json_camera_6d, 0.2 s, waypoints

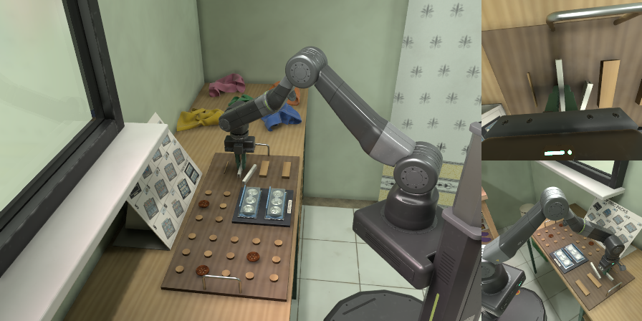R 2 19 1668, 5 84 53, 99 5 -16, 10. Base. Camera 938, -5 -84 -53
{"arm": {"position": [0.002, 0.019, 1.668], "rotation": [0.162, -0.534, 0.829, 0.986, 0.046, -0.163], "gripper": 0.010}, "base": [0.000, 0.000, 0.000]}

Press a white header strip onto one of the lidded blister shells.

{"arm": {"position": [0.002, 0.019, 1.668], "rotation": [0.162, -0.535, 0.829, 0.986, 0.048, -0.162], "gripper": 0.000}, "base": [0.000, 0.000, 0.000]}
